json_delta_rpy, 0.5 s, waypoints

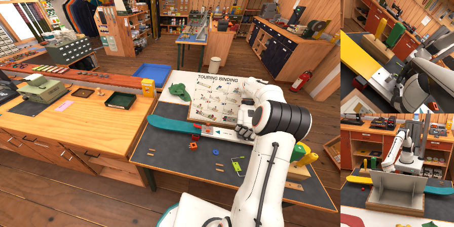R 585 -69 78, -6 1 -100, -96 -26 5, 5, tips 24 47 155, 25 85 157, 9 61 97, -14 56 87, -31 57 77. Base. Camera 19 185 700, 66 25 -70, 36 -93 0

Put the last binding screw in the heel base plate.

{"arm": {"position": {"x": -0.4, "y": -0.2, "z": 10.9}, "grip": 0.03, "thumb": {"thumb_x": 0.1, "thumb_y": -0.2, "thumb_z": 0.0}, "index": {"index_x": 0.0, "index_y": 0.3, "index_z": 0.0}, "middle": {"middle_x": -1.0, "middle_y": 0.0, "middle_z": 7.5}, "ring": {"ring_x": 0.0, "ring_y": 0.5, "ring_z": 6.2}, "little": {"little_x": 0.5, "little_y": -1.4, "little_z": 6.7}}, "base": {"forward": 0.0, "left": -0.1, "turn_left": 0.0}}
